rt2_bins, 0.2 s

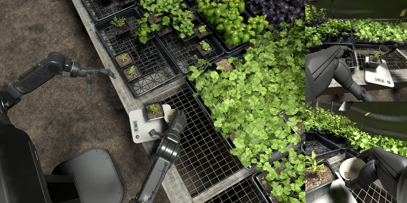R 619 18 131, 12 52 -85, 90 29 31, 54, tips 12 7 104, 18 74 105, 4 73 105, -10 68 102, -23 70 92. L 400 256 219, 16 -72 -67, -98 -21 0, 81, tips 13 24 95, 18 -103 96, 3 -103 97, -10 -103 94, -24 -98 77. Camera 419 -178 1007, 17 32 -93, 89 -45 0

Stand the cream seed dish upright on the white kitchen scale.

0 117 123 123 141 142 106 131 128 128 128 128 128 128 128 128 128 128 128 128 128 128 128 128 128 128 128 128 128 0 128 128 128 128 128 128 128 128 128 128 128 128 128 128 128
